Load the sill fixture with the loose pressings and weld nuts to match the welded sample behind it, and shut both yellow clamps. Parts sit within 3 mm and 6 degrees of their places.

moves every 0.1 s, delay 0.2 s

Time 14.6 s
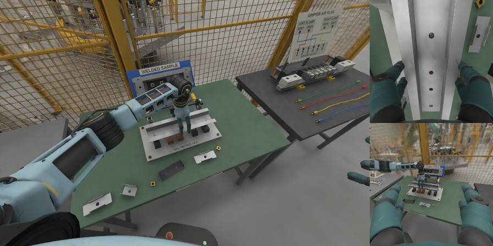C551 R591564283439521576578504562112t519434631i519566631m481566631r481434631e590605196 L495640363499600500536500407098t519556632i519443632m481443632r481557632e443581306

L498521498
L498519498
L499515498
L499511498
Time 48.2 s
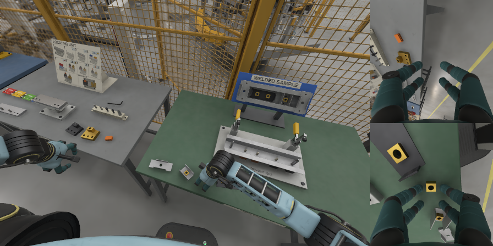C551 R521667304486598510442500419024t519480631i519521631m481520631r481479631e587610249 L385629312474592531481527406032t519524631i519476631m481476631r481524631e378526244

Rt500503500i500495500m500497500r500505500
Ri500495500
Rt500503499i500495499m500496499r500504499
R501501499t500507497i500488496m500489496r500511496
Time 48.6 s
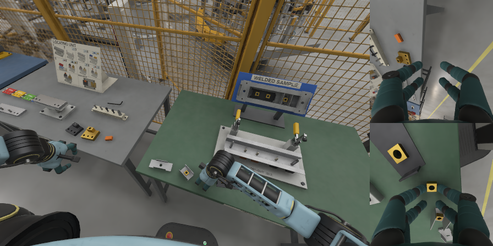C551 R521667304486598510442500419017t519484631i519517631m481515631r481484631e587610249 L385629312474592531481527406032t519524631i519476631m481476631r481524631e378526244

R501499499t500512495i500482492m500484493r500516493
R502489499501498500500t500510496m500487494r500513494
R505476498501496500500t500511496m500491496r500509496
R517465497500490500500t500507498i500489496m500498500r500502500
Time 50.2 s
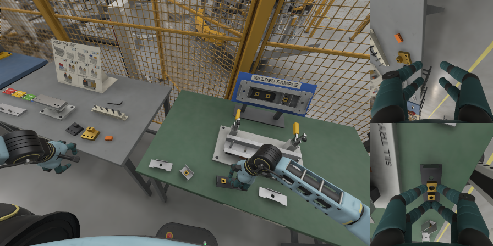C551 R553658301483598503485500401015t519486631i519517631m481508629r481491629e610594241 L385629312474592531481527406032t519524631i519476631m481476631r481524631e378526244

hold
R500500498
hold
hold
hold
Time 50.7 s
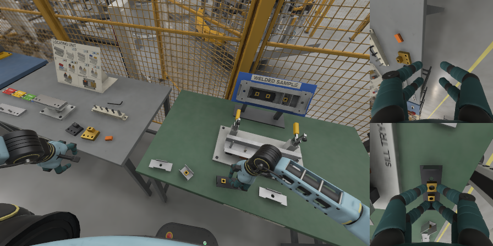C551 R553659301483598503485500401015t519486631i519517631m481510629r481490629e610594241 L385629312474592531481527406032t519524631i519476631m481476631r481524631e378526244

hold
R500501500
R500503501499499499500
R500506501
R500510500
R500513499
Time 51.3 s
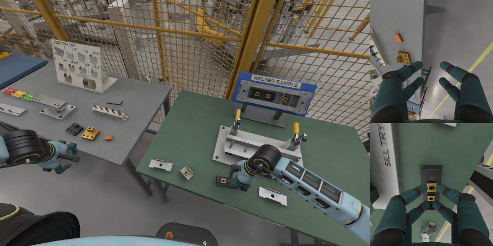C551 R552659301483599502486500401015t519486631i519517631m481510629r481490629e610595242 L385629312474592531481527406032t519524631i519476631m481476631r481524631e378526244

R501516499
R501515499
R500512499
R500508499
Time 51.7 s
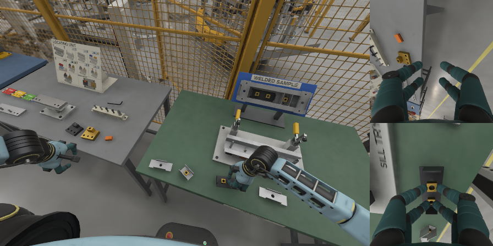C551 R552663301484599501486499401015t519486631i519517631m481510629r481490629e608596242 L385629312474592531481527406032t519524631i519476631m481476631r481524631e378526244

hold
hold
hold
hold
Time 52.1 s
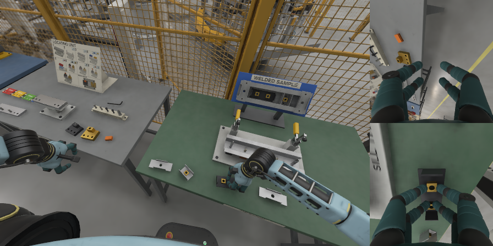C551 R552666301484599501486499401015t519486631i519517631m481510629r481490629e608597242 L385629312474592531481527406032t519524631i519476631m481476631r481524631e378526244

Rt500502500i500497499
Rt500501500i500501500
Rt500498500i500502500m500502500r500498500
Rt500496500i500504500m500505500r500495500
Rt500489500i500510500m500513501r500487501
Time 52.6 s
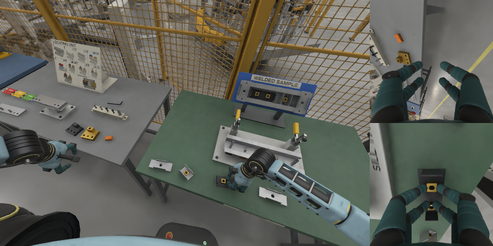C551 R552666301484599501486499401016t519485631i519518631m481510629r481490629e608597242 L385629312474592531481527406032t519524631i519476631m481476631r481524631e378526244

Rt500481500i500518500m500522502r500478502
Ri500514500m500520502r500480502
Rm500515501r500486501
Rr500493500
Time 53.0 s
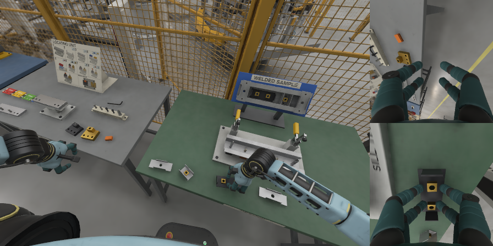C551 R552666301484599501486499401041t519472631i519529631m481524631r481476631e608597242 L385629312474592531481527406032t519524631i519476631m481476631r481524631e378526244

hold
hold
Rr500499500
R501497499m500501500
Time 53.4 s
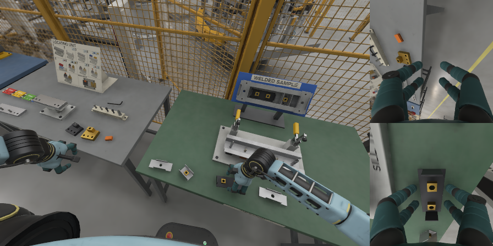C551 R552666301484599501486499401053t519465631i519535631m481534631r481466631e608597242 L385629312474592531481527406032t519524631i519476631m481476631r481524631e378526244

R501491499
R500483499500501500500
R498474499500502499500
R490471501501506498500
R476471504502511497500
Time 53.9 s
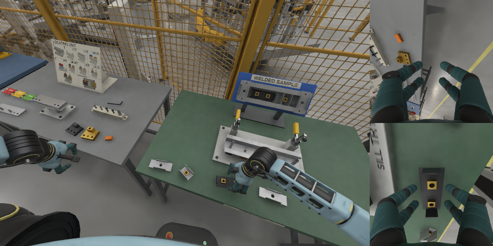C551 R552663301484599502486499401053t519465631i519535631m481535631r481465631e609596242 L385629312474592531481527406032t519524631i519476631m481476631r481524631e378526244

R459478507505517497500
R443486510507523498500
R432493512506527499500
R426498514502530500500
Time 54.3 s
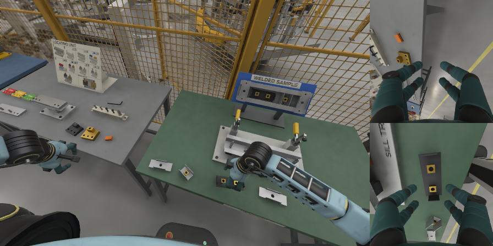C551 R544655303488599506473503404054t519465631i519535631m481535631r481465631e606597245 L385629312474591531481527406032t519524631i519476631m481476631r481524631e378526244

R426500514497529500500
R429501514492527498500e432509546
R436500513489524495500e439494552
R444499511490520494500e447483551
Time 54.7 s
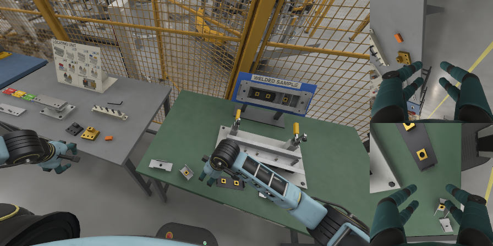C551 R522654308491599510445504417054t519465631i519535631m481535631r481465631e589607253 L385629312474592531481527406032t519524631i519476631m481476631r481524631e378526244

R456501508493515495500e457482540
R469505506496510497500e470486526
R482506503499506498500e482491515
R491505501
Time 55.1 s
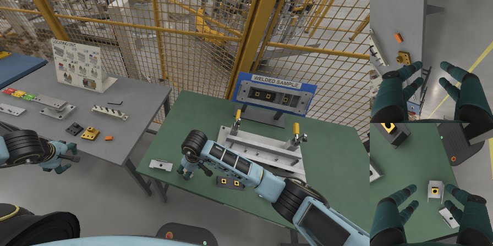C551 R505655311499600501428500430054t519465631i519535631m481535631r481465631e572604268 L386629312474592531481527406032t519524631i519476631m481476631r481524631e379526244

hold
hold
R500500499500500501500
hold
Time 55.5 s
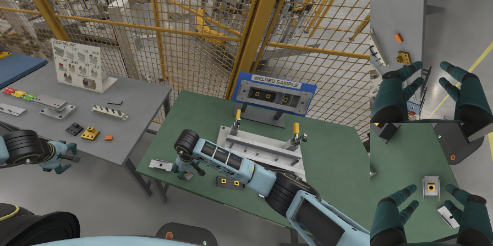C551 R501657312500600500426500433054t519465631i519535631m481535631r481465631e567602272 L386629312474592531481527406032t519524631i519476631m481476631r481524631e378525244

hold
R501504499
R501509499
R501514499
R501517499
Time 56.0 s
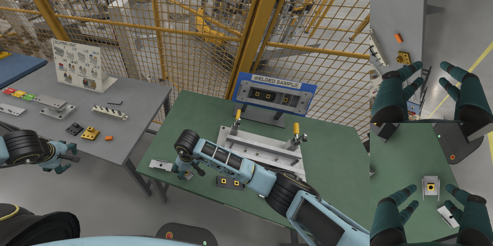C551 R501657312500600500426500433054t519465631i519535631m481535631r481465631e567602272 L386629312474592531481527406032t519524631i519476631m481476631r481524631e378525244

R501516499
R501514499
R501509499
hold
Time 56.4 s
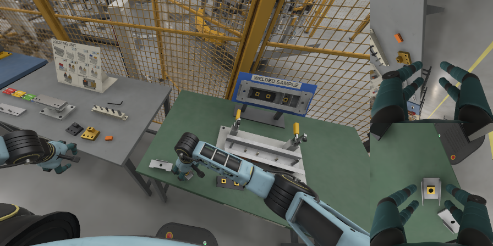C551 R501663312500600500426500433054t519465631i519535631m481535631r481465631e566603271 L386629312474592531481527406032t519524631i519476631m481476631r481524631e378525244

hold
hold
hold
Rt500511500i500489500m500489500r500511500
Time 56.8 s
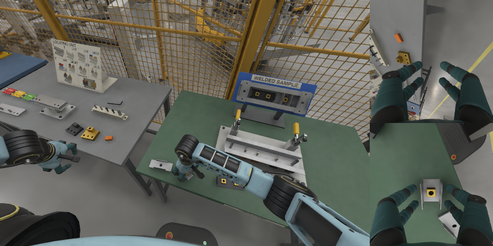C551 R501664312500600500426500433054t519465631i519535631m481535631r481465631e566604271 L386629312474592531481527406032t519524631i519476631m481476631r481524631e378525244

Rt500507499i500489498m500489498r500511498
Rt500504500i500496500m500496500r500504500
Rt500504500i500495500m500495500r500504500
Rt500510498i500486497m500486497r500515497
Rt500521493i500469488m500470489r500531488
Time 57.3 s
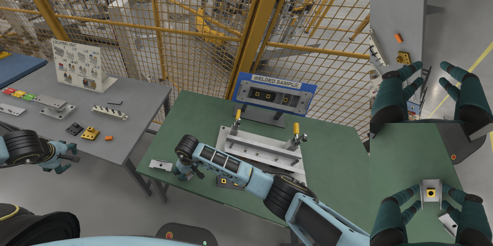C551 R501664312500600500426500433040t519472631i519528631m481528631r481472631e566604271 L386629312474592531481527406032t519524631i519476631m481476631r481524631e378525244

Rt500527489i500461480m500461481r500540480
Rt500522491i500466484m500466484r500535484
R501493499500499500500t500519493i500469487m500470487r500530487
R502480499500496500500t500517495i500472489m500472489r500527489
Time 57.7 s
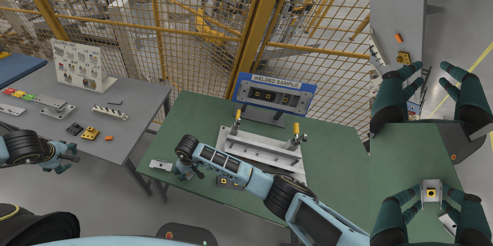C551 R501664312500600500426500433033t519476630i519525631m481525631r481476631e566604271 L386629312474592531481527406032t519524631i519476631m481476631r481524631e378525244

R510465500500490500500t500515495i500474490m500474490r500526490
R523454502500481500500i500475490m500475490r500525490
R541452504500472500500t500514496i500475491m500476491r500524491
R557457506500466500500i500476491
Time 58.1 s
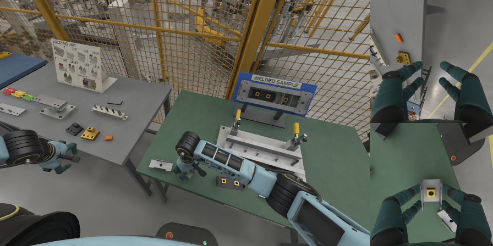C551 R504656312499600500432500427034t519475630i519525631m481525631r481475631e570601272 L386629312474592531481527406032t519524631i519476631m481476631r481524631e379525244

R569466507500462500500
R576476507500459499500
R578482508500457499500
R578487507499457499500
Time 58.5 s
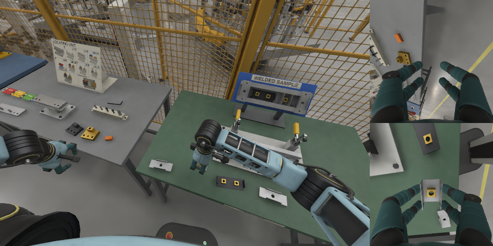C551 R522644314499600501465500406034t519475630i519525631m481525631r481475631e587594272 L385629312474592531481527406032t519524631i519476631m481476631r481524631e378525244

R578489507499456499500
R577490508500457499500
R577490508500457500500
R577490508500457500500
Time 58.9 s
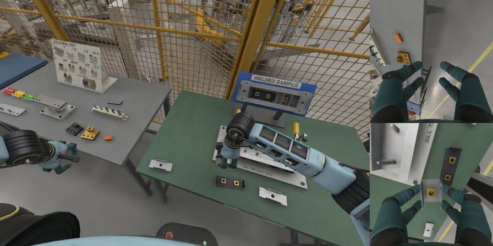C551 R544641317500600500506500400034t519475630i519525631m481525631r481475631e600588267 L385629312474592531481527406032t519524631i519476631m481476631r481524631e378525244

R578490507500457500500
R579490507500457499500
R579490508501457499500
R580491508501458499500
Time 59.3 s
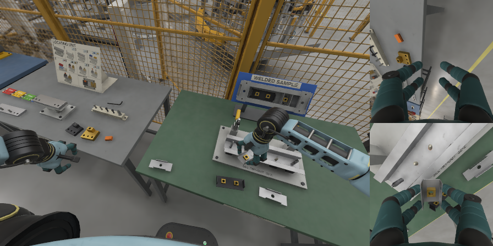C551 R568638320499600500551500414034t519475630i519525631m481525631r481475631e612579259 L385629312474592531481527406032t519524631i519476631m481476631r481524631e378525244

R578495508501461499500
R574502507500464499500
R560512505500470500500
R541520503500478500500
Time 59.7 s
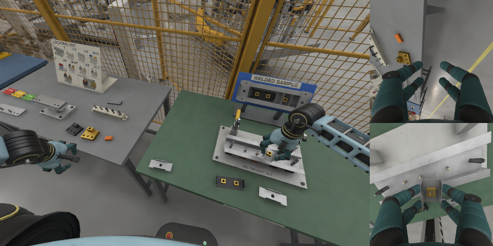C551 R595637323500600500586500448034t519475630i519525631m481525631r481475631e619571251 L385629312474592531481527406032t519524631i519476631m481476631r481524631e378525244

R522521501501486499500
R509516500501493499500
R503508499
hold
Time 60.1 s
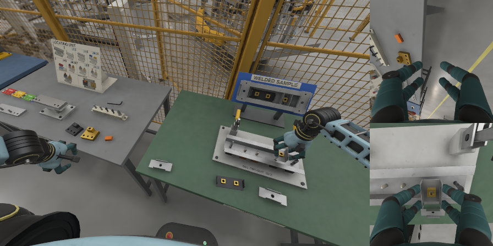C551 R606643324500600500594500466034t519475630i519525631m481525631r481475631e619572250 L385629312474592531481527406032t519524631i519476631m481476631r481524631e378525244

hold
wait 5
R499499499
hold
hold
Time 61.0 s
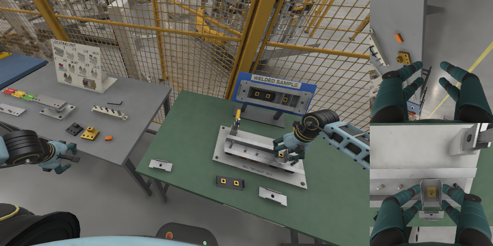C551 R606644324500600500594500467034t519475630i519525631m481525631r481475631e619572250 L385629312474592531481527406032t519524631i519476631m481476631r481524631e378525244

R499500499503500498500
R498500499506501497500
R498502498508501496500
R499502497509501497500
R499503497507500498500
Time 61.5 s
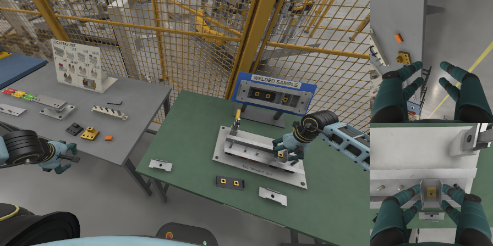C551 R606644324503600505594499466034t519475630i519525631m481525631r481475631e620572248 L385629312474592531481527406032t519524631i519476631m481476631r481524631e378525244

R499503497
R498503496
R498502495
R498502494
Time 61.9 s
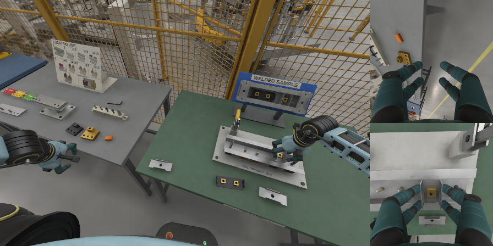C551 R605645323505599511594499466034t519475630i519525631m481525631r481475631e621571246 L385629312474591531481527406032t519524631i519476631m481476631r481524631e378525244

R499502495
R500504497498500501500
R500506499495500501500
R501509501492500502500
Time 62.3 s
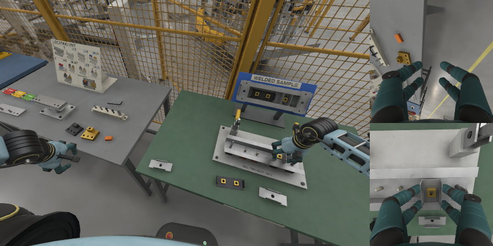C551 R605646322504599511594499466034t519475630i519525631m481525631r481475631e621571245 L385629312474592531481527406032t519524631i519476631m481476631r481524631e378525244

R501511502490500503500
R501512502491500503500
R500512501
R500511500497500501500t500513497r500523492
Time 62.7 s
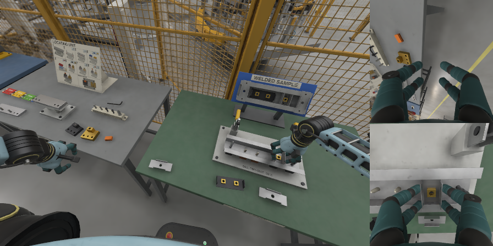C551 R605649323502600502594499466034t519475630i519525631m481526631r481475631e619574249 L385629312474592531481527406032t519524631i519476631m481476631r481524631e378525244

R499509500
R499506499
hold
hold
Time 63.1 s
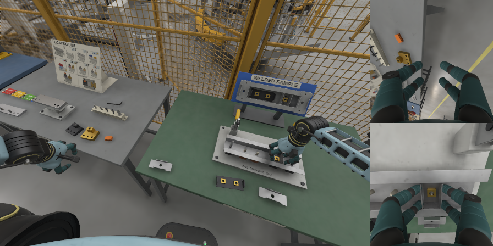C551 R605652324501600499594499466034t519475630i519525631m481525631r481475631e617575251 L385629312474591531481527406032t519524631i519476631m481476631r481524631e378525244

R499500499t500513497i500477492m500477492r500522492
Rt500512497
Ri500478492
Rm500478492r500521493
hold
Rt500509498i500483495m500483495r500516495
R499499499t500503500i500494499m500494499r500506499
R499496499t500499500i500501500m500501500r500499500
R499486499t500497500i500503500m500503500r500497500
R499476499t500495500i500505500m500505500r500495500
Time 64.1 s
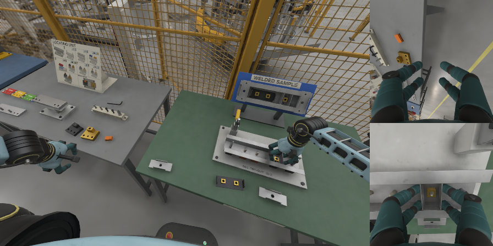C551 R605653324501600499594499466036t519474631i519527631m481527631r481474631e617576252 L385629312474591531481527406032t519524631i519476631m481476631r481524631e378525244

R500477499t500493500i500506500m500506500r500493500
Rt500495500
Ri500503500m500503500r500496500
Rm500501500
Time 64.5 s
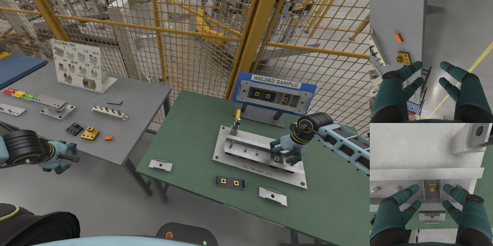C551 R605646324501600499594499466048t519468631i519532631m481532631r481468631e619573251 L385629312474592531481527406032t519524631i519476631m481476631r481524631e378525244

hold
hold
R492493495501499500500t500494500i500506500m500506500r500494500
R482489491502498499500t500490500i500510500m500510500r500491500
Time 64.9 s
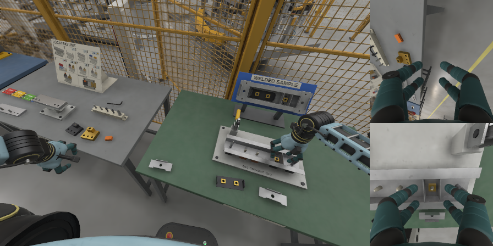C551 R605646324501600499594499466050t519467631i519533631m481533631r481467631e618573251 L385629312474592531481527406032t519524631i519476631m481476631r481524631e378526244

R466490484507497498500t500491500m500509500r500491500
R452496478511496497500
R441501473514494497500
R434504471514493498500
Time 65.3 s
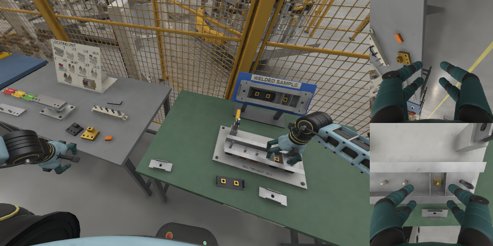C551 R597644320503600505595499469068t519458631i519542631m481541631r481459631e620572247 L385629312474592531481527406032t519524631i519476631m481476631r481524631e378525244

R431505471509492500500
R430506471503492502500
R431507471495493504500
R432510472489493504500
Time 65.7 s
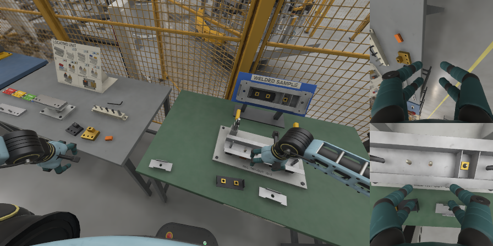C551 R579645313505598517597500475069t519457631i519542631m481542631r481458631e621573244 L385629312474591531481527406032t519524631i519476631m481476631r481524631e378526244

R438516475486494503500
R446522478486494502500
R462526484
R478526490495497501500
